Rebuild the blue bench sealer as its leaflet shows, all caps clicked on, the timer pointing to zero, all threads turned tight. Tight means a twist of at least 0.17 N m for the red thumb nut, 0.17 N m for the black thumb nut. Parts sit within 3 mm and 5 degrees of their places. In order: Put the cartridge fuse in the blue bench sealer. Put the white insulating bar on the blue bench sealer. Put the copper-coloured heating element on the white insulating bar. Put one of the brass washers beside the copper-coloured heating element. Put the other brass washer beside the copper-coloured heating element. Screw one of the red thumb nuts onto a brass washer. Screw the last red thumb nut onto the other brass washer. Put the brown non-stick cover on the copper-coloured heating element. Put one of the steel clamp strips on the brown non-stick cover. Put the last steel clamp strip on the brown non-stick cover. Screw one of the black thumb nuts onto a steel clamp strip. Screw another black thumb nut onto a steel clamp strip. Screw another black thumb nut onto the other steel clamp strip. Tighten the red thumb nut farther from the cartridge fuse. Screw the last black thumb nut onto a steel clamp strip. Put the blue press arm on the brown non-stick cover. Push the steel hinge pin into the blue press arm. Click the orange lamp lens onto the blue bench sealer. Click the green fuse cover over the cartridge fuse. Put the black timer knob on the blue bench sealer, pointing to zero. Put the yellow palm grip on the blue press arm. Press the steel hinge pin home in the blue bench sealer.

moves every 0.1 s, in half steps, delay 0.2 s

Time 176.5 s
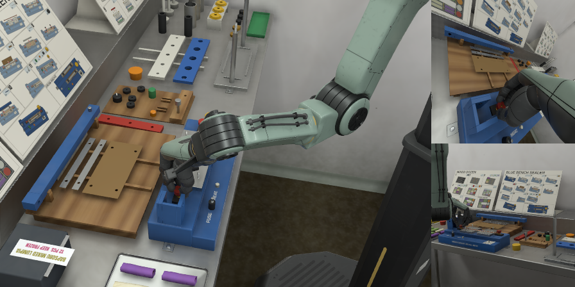C541 R488692433500600500448500585012t517538648i531568649m507571649r487551568e576653459

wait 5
Rt509515496i498493498m500492497
Rt499500500i500499500m500499500
Rt500499500i500501500m500501500
hold
Rt502500500i500502500m500501500
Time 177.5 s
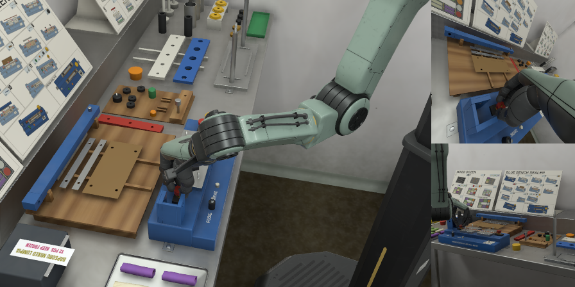C541 R488692433500600500448500585014t517537648i532569649m507572650r487551568e576653459

Rm500501500
Rt502497500i500505500m500505500r500500501
Rt502494500i499511500m500508500r500498505
Rt502493500i499512500m500508500r500499506
Rt501497500i499507500r500499506
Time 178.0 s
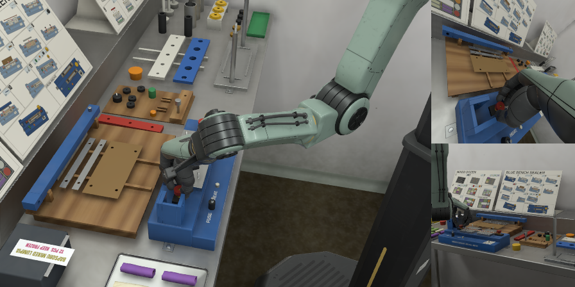C541 R488692433500600500449500586020t518534649i532572650m507574650r487551568e576653459

Rt500501500i499501500m501502500r500499506
Rr500499505
Rr500499504
hold
hold
